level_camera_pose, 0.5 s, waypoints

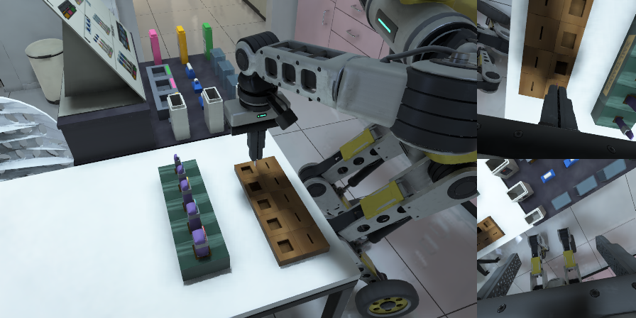R 35 210 843, 0 100 0, -2 0 100, 110. L 31 447 518, 0 100 0, -95 0 -32, 1. Base. Camera 541, -1 67 75, 100 1 0
R509552461500600500498500600110 L508612379500600500405500468001 B500500500

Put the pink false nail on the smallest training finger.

L478605382501600501405501468000
